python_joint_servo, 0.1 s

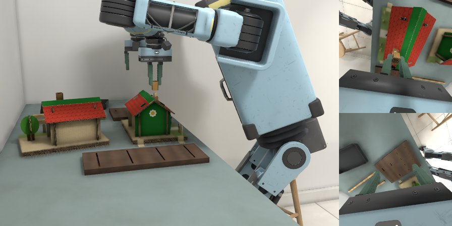R joints 128 56 -100 112 98 -89 -34, 459 -274 187, -1 0 -100, -100 0 1, 89. L joints 124 18 -94 122 98 -84 37, 335 21 171, 0 0 -100, 92 40 0, 20. Torso joints 433. Base. Camera 131 1233 361, 12 -96 -24, -99 -13 1
right.servo_j([2.227, 0.972, -1.738, 1.956, 1.717, -1.561, -0.600])
right.gripper.move(0.089)
left.servo_j([2.172, 0.311, -1.649, 2.131, 1.711, -1.457, 0.645])
left.gripper.move(0.020)
torso.move(0.433)
base.move(0.000, 0.000, 0.000)

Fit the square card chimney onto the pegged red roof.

left.servo_j([2.169, 0.312, -1.650, 2.132, 1.707, -1.456, 0.644])
left.gripper.move(0.018)
